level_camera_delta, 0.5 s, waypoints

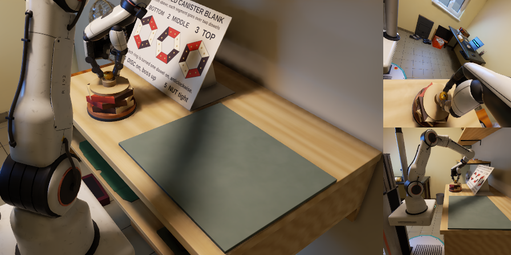R -237 535 1045, 0 100 -2, -100 0 -1, 9, tips 17 44 176, 26 85 177, 9 63 99, -14 59 89, -30 57 80. Base. Camera 661, 1 57 82, 100 -2 0

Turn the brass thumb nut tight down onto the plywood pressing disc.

R500500499500500500509t505494500i496505500m500500499r500500499l500500500 B500500500
